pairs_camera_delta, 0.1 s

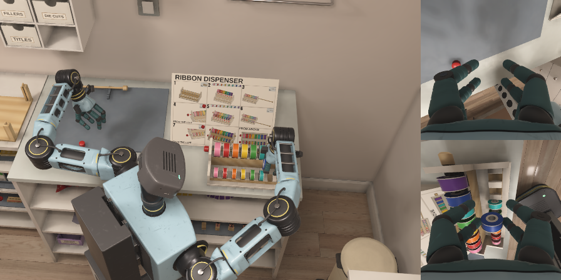R 223 89 1762, -7 45 89, -12 88 -45, 50, tips 19 -33 131, 19 33 131, -19 28 132, -19 -24 131. L -450 -65 1866, 30 72 63, 91 -1 -42, 39, tips 19 27 131, 19 -28 131, -19 -27 131, -19 27 131. Base. Camera 1544, 2 -63 -77

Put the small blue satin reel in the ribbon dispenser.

R: position x=+26 y=+24 z=+24 rotation rx=-0.4 ry=+1.9 rz=-3.5 grip=+1 thumb thumb_x=+0 thumb_y=+0 thumb_z=+0 middle middle_x=+0 middle_y=-13 middle_z=-2 ring ring_x=+0 ring_y=+15 ring_z=-4 | L: position x=-75 y=-4 z=+23 rotation rx=+2.9 ry=-8.5 rz=+1.3 grip=+1 middle middle_x=+0 middle_y=+0 middle_z=+0 ring ring_x=+0 ring_y=+0 ring_z=+0 | base forward=+0 left=+0 turn_left=+0.0
